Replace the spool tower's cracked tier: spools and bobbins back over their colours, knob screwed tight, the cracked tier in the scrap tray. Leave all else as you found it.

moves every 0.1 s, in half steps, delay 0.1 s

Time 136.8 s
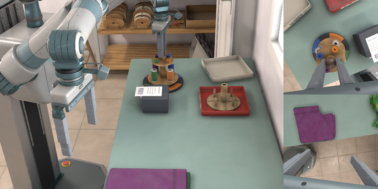C532 R451670468500600500465500406128e451609552 L509721683500600500466500406031e480658762

L499498498500644500500
L499498498500644500500
L499498498500644500500
L499498498500644500500e504506499
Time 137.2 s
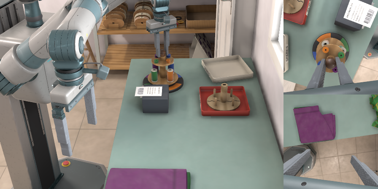C532 R451670468500600500465500406128e451609552 L509721683500600500405500468031e480659762

L499498498500644500500
L499498498500644500500e502500499
L499498498500644500500
L499498498500644500500
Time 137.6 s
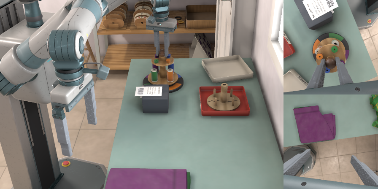C532 R451670468500600500465500406128e451609552 L509721683500600500411500546031e480661762

L499498498500644500500e504506499
L499498498500644500500
L499498498500644500500
L499498498500636500500e503500497
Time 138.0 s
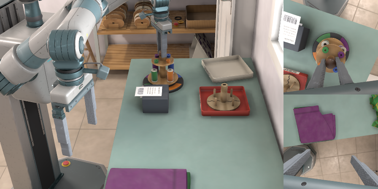C532 R451670468500600500465500406128e451609552 L509721683500600500471500596031e480661763

L499498498500622500500
L499498498500608500500
L499498498500600500500
L499498498500598500500
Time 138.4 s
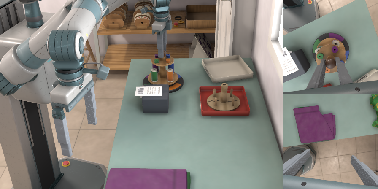C532 R451670468500600500465500406128e451609552 L509721683499600500540500591031e480662762

L497498499500598500500e502498499
L497498499500580500500
L498498501500552500500
hold
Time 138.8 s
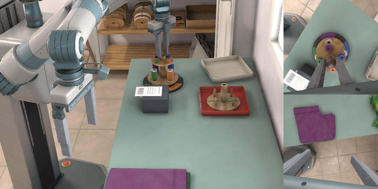C532 R451670468500600500465500406128e451609552 L509721683499600500581500559031e481662762

hold
L498498501
hold
L498498501499502498521
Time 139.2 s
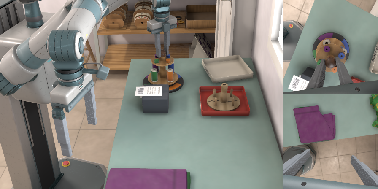C532 R451670468500600500465500406128e451609552 L510721683499600500586501550031e481662762

hold
hold
hold
L497494499
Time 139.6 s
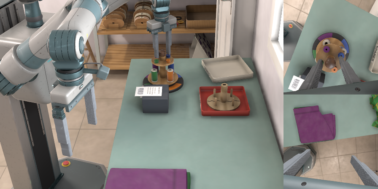C532 R451670468500600500465500406128e451609552 L510721683500600500587500550052e480662762

L497478499
L496454499
L491426499500496500500
L480406499500492500500
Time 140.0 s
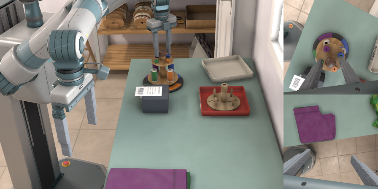C532 R451670468500600500465500406128e451609552 L510719683500600500587500550052e480661762

L461402497502480499500
L444410497502472499500
L440430498503470501500
L446448498501474502500
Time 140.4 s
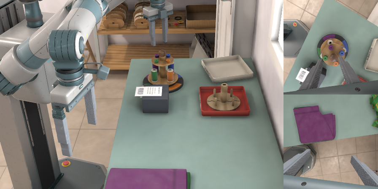C532 R451670468500600500465500406128e451609552 L505704683500600500582500557052e480657762

L466470500501482502500
L480484499
Le499492498
hold
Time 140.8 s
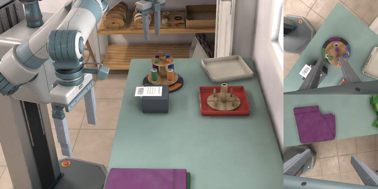C532 R451670468500600500465500406128e451609552 L499698683500600500575500566052e479654762

hold
L497498499
hold
hold
